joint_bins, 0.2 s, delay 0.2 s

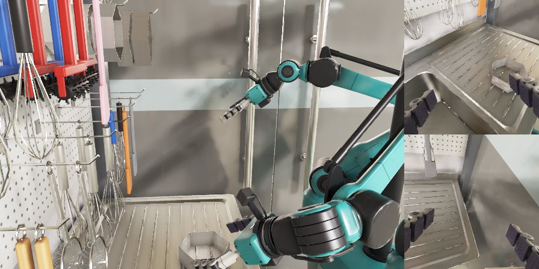R joints 39 -48 73 2 38 172, 306 -396 375, 63 -49 -61, -57 -82 7, 116. L joints 14 1 130 57 76 111, 491 81 210, 44 -72 -53, -78 -60 18, 116. Torso joints 51. Camera 651 631 621, -23 -93 -28, -97 24 0

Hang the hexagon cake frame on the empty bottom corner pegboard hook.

128 128 128 128 128 128 255 128 128 128 128 128 128 255 128
